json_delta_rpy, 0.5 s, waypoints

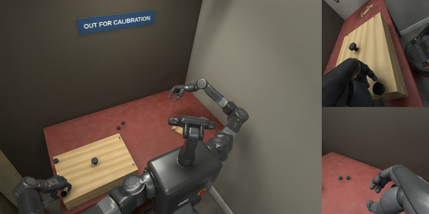R 521 -293 1093, -10 64 -76, 96 25 9, 22, tips 15 28 125, 24 66 125, 6 66 126, -10 41 66, -21 39 60. L 257 496 964, 0 1 -100, -30 95 1, 25, tips 15 -19 125, 15 -75 126, 6 -44 74, -10 -40 66, -21 -39 60. Base. Camera -318 369 2026, 59 -41 -69, -49 -87 9

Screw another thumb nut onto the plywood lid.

{"right": {"position": {"x": -0.1, "y": 0.0, "z": 0.0}, "rotation": {"roll": 0.1, "pitch": 0.1, "yaw": 0.0}, "thumb": {"thumb_x": -0.1, "thumb_y": -0.3, "thumb_z": -0.8}, "index": {"index_x": 0.0, "index_y": -0.1, "index_z": 0.0}, "middle": {"middle_x": 0.1, "middle_y": 0.1, "middle_z": -0.6}, "ring": {"ring_x": -0.1, "ring_y": -0.2, "ring_z": -0.7}, "little": {"little_x": 0.5, "little_y": 0.2, "little_z": -0.9}}, "left": {"position": {"x": -0.6, "y": 0.0, "z": -0.4}, "rotation": {"roll": -0.4, "pitch": -0.2, "yaw": 33.6}, "thumb": {"thumb_x": 0.4, "thumb_y": -0.2, "thumb_z": 0.0}, "index": {"index_x": -0.1, "index_y": -0.1, "index_z": 0.0}, "middle": {"middle_x": -0.1, "middle_y": -0.5, "middle_z": -0.5}, "ring": {"ring_x": -0.1, "ring_y": 0.6, "ring_z": 0.3}, "little": {"little_x": 0.2, "little_y": 0.1, "little_z": 0.0}}, "base": {"forward": -0.1, "left": 0.1, "turn_left": 0.0}}
